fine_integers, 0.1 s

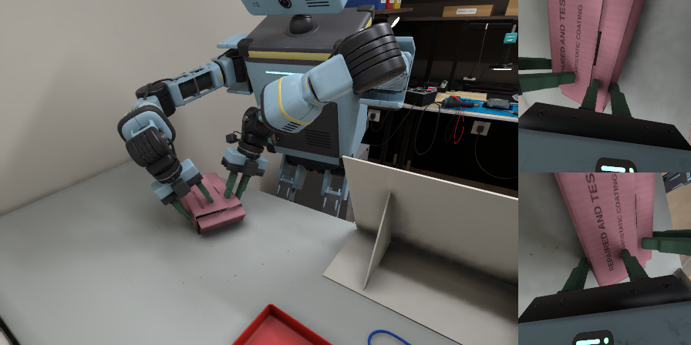R 512 -94 55, -35 23 -91, -77 48 42, 60. L 425 -43 59, 37 -23 -90, -76 48 -43, 23. Base. Camera 974 383 497, -75 -46 -48, -51 86 -4
51218,-9352,5509,14011,-25261,-5567,5998,42502,-4306,5880,-13829,25154,-5703,2276,0,0,0

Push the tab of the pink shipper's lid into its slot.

51390,-9484,5012,14016,-25296,-5485,5968,42630,-4395,5580,-13827,25186,-5691,2000,3,-13,-4
